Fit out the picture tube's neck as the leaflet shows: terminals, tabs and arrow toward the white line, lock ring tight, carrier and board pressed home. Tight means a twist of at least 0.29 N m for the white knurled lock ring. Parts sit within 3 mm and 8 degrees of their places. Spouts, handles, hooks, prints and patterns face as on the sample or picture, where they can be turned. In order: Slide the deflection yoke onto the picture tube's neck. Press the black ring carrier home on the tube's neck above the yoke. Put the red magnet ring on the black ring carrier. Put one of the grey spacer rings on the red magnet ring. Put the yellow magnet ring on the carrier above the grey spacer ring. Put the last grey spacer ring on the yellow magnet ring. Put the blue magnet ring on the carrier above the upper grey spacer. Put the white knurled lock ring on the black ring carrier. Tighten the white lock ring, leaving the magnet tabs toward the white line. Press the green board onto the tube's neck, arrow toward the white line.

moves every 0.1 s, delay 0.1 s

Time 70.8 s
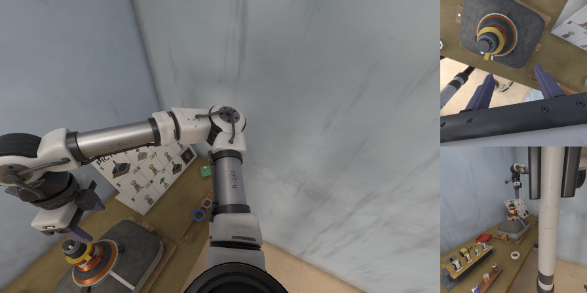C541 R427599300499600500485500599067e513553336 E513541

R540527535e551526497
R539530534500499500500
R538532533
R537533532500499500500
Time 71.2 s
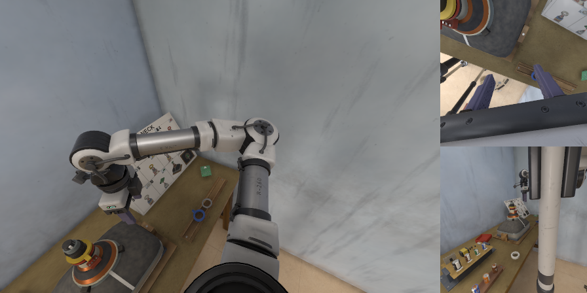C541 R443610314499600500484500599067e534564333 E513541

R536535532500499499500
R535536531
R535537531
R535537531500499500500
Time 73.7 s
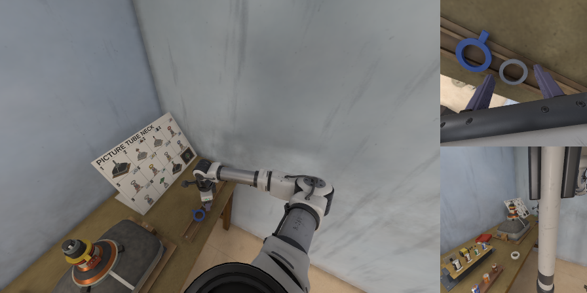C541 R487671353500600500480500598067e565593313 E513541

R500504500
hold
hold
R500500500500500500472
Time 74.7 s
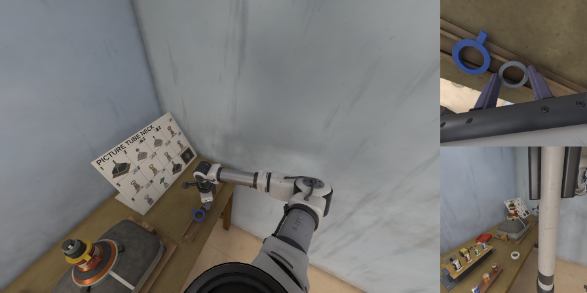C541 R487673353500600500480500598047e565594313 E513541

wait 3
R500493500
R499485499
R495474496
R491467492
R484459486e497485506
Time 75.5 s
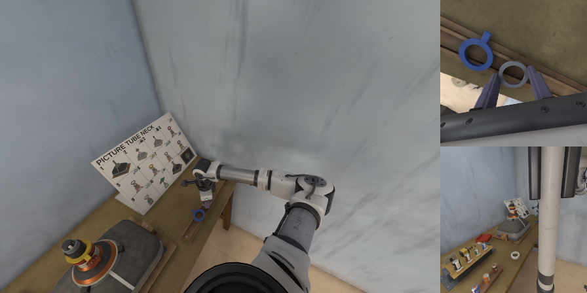C541 R485665352500600500480500598047e566589314 E513541

R478456480
R474455477
R472456476
R471457475
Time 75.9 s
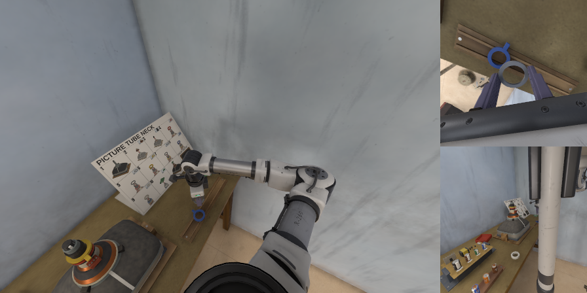C541 R476648344500600500480500598047e562582318 E513541

R471458474500500501500
R470459473
R470460473
R469461473
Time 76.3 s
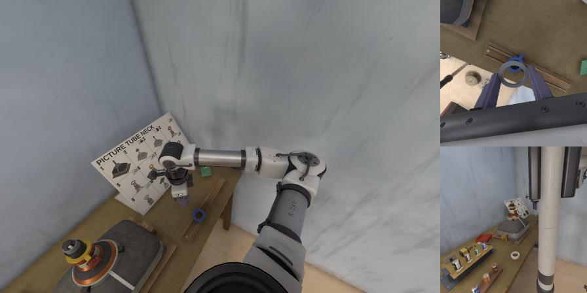C541 R464630333499600500480499598047e553574325 E513541

R469461473
R468462472e464480516
R467463471e461480515
R466465470
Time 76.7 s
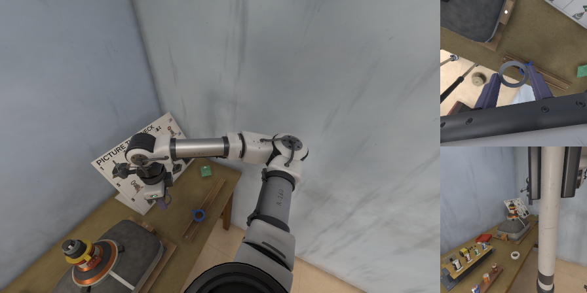C541 R451614322499600500480500598047e539565331 E513541

R465466470
R464469468
R463472467
R461477466
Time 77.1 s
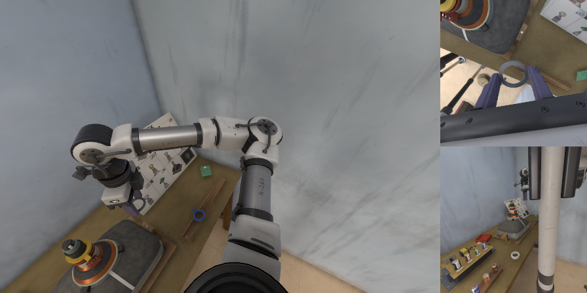C541 R437601309500600500480500598047e520555335 E513541

R459483465
R459492465
R461499466
R467503471
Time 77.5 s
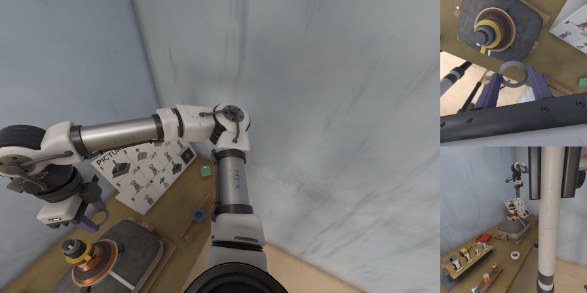C541 R421595295500600500480500598047e499548334 E513541

R474504477500500501500e467500496
R483506485
R490507491
R495505496
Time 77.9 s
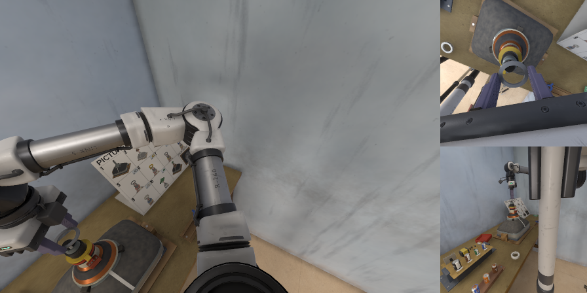C541 R411597287499600500480500598047e489548333 E513541

hold
hold
hold
R501507500499500505500
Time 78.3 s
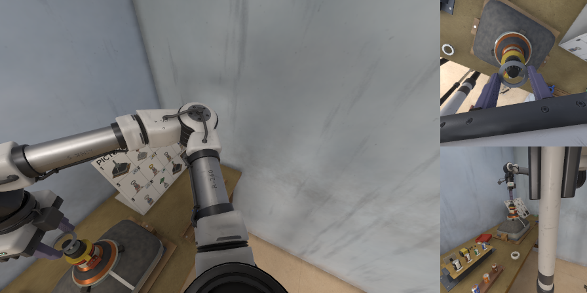C541 R410598286499600500480500598047e488549333 E513541

R502513500498500510500
R503516500498500511500
R502514500498500510500
R501512499
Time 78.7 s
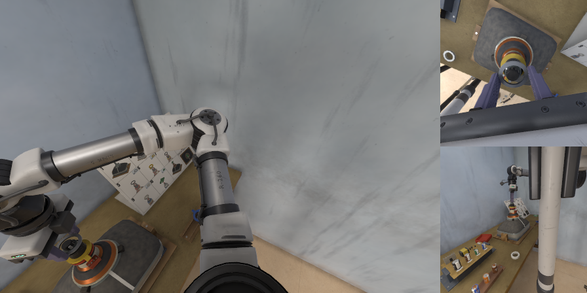C541 R411603286486599498480499598047e496554335 E513541

R500509499
R498505500
R497502500
R498502500500500499500
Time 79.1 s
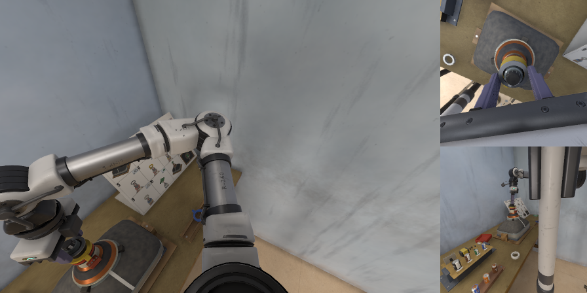C541 R410606286484599497480500598047e496556336 E513541

R499504499501500496500
R500505500502500491500
R501505500503500487500
R501504500502500490500
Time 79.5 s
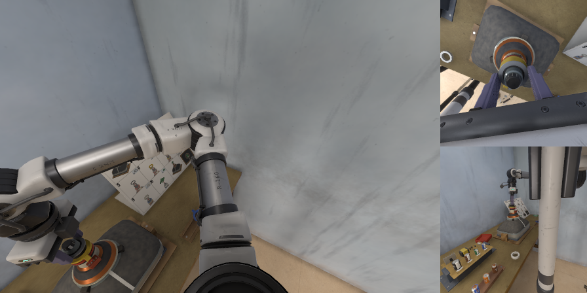C541 R410608286495600499480500598047e490553334 E513541

hold
hold
hold
hold
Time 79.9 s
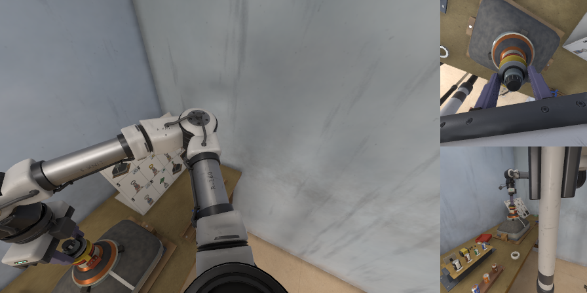C541 R411608286499600500480500598047e488553334 E513541

R500504500
R500508500
R500510500
R500509500500500500511
R500506500
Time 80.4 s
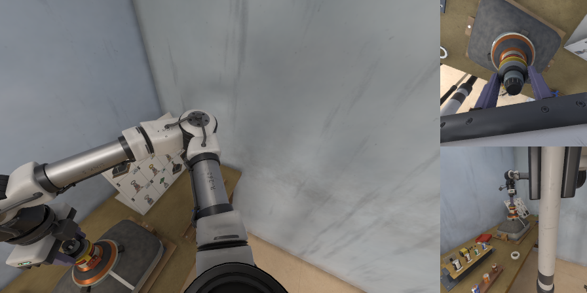C541 R411611286499600500480500598047e488554334 E513541

hold
hold
hold
hold
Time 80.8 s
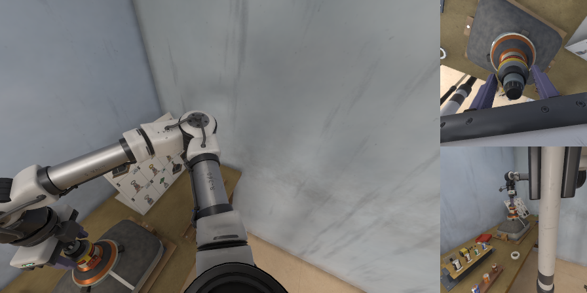C541 R411612286499600500480500598058e488555334 E513541

R500492500
R500484500500499500500
R500476500500494500500
R501474501500488500500
R504480504500484499500
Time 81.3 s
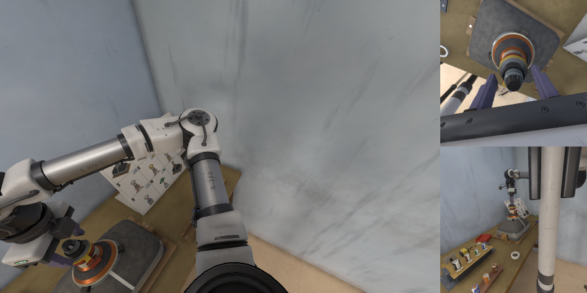C541 R411605286499600500475500597058e489551334 E513541

R509490507501481499500
R516504513500480500500
R524514518500480500512
R531522523500480499500e536525509
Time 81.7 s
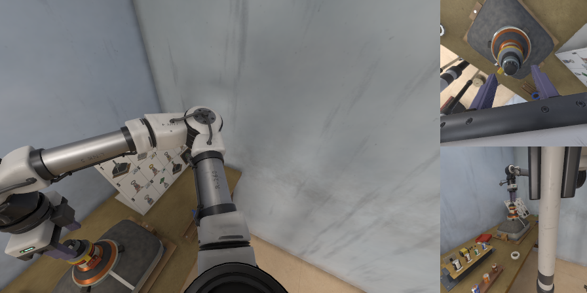C541 R415603290499600500451499587058e496554336 E513541

R535526526500480499500
R536529528500480500500
R537530528500480500500
R536530527500480500500
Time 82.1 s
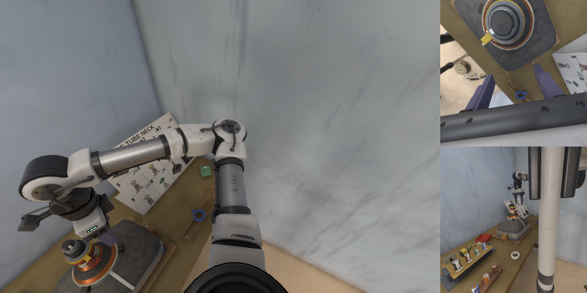C541 R429614300499600500428499570070e515565337 E513541

R536530527500480499500
R536530528501480499500
R536530528501480499500
R536531528500480500500
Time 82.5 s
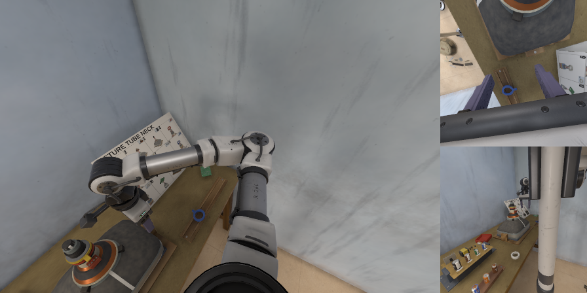C541 R444626311499600500412499547070e534574334 E513541

R536531527500480500500
R535532527500480500500
R535532527500479499500
R534533527500479499500
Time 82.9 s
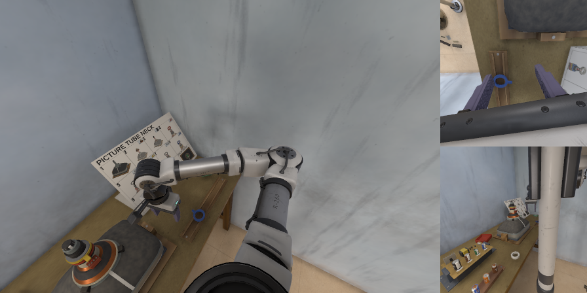C541 R459639323499600500402499521070e551580326 E513541

R533534526501480500500e530512479
R532535524501480500500e526513480
R530535522500480500500
R524533518500480499500
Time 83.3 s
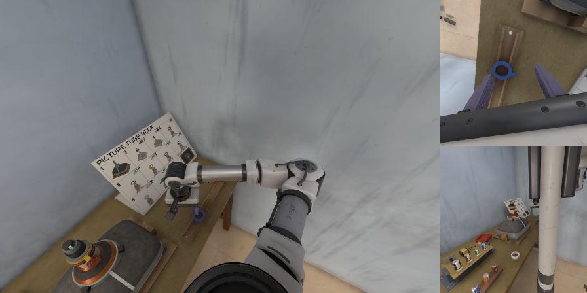C541 R472653333500600500400500493070e562585318 E513541

R517529514500481499500
R510522508500486500500
R505515504500493500500
R502508501
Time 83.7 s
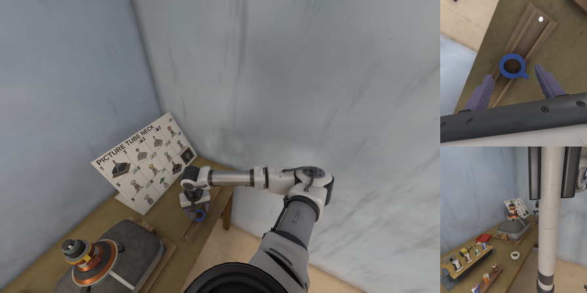C541 R479664338500600499404500471070e564586316 E513541

hold
hold
hold
R499504500
R499508501
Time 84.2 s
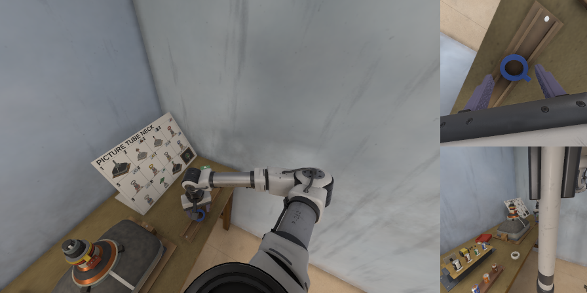C541 R479665338500600500405500470070e564587316 E513541

R499511501
R500511500
R500511500
R500510500
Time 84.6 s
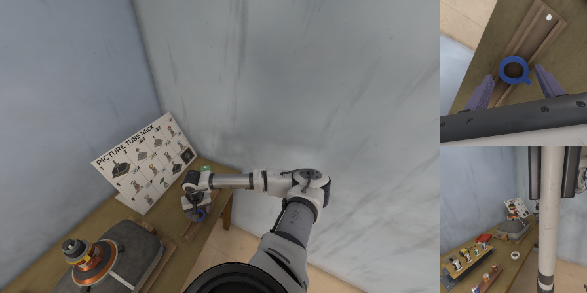C541 R479670338500600500405500470070e563589316 E513541

R500507500
R500504500
Re501504498
hold
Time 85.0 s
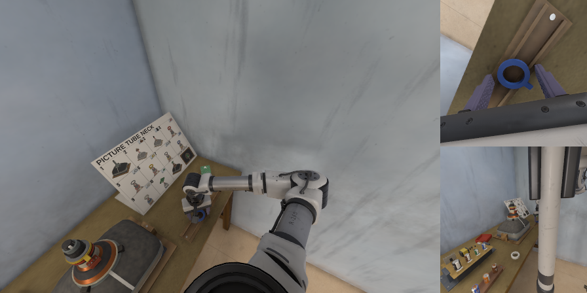C541 R479672338500600500405500470070e563590316 E513541

hold
R500500500500499500472
hold
R499500500
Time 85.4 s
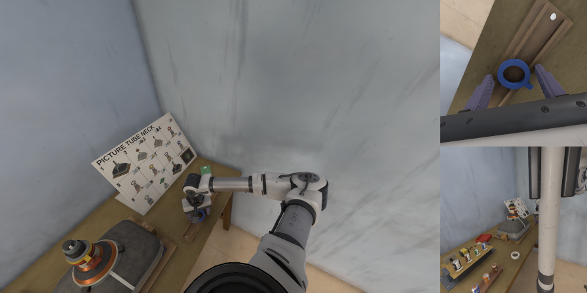C541 R479673338500600500405500469070e563591316 E513541

hold
hold
hold
hold
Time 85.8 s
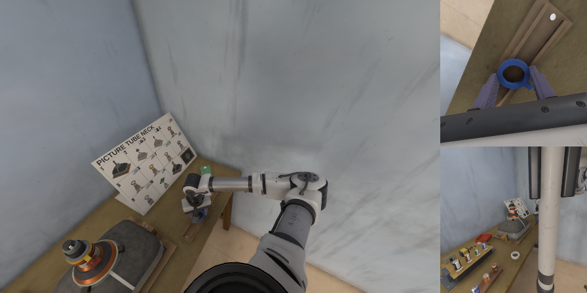C541 R479673338500600500405500469052e563591316 E513541

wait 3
R500493500
R500485500500502500500
R500477499500506500500
R499474498500512500500
R497472498500517500500
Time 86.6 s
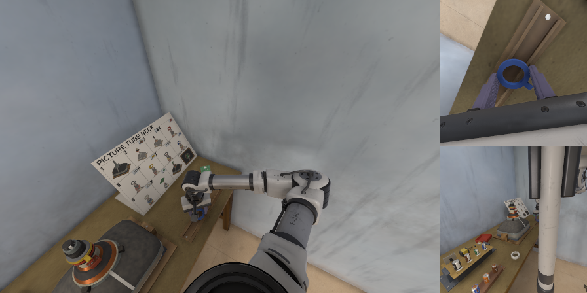C541 R479666338500600500403500475052e564587316 E513541

R495472497500519500500
R494472496500520500500
R493473494500520500500e499497502
R492474493500520500500e498497503
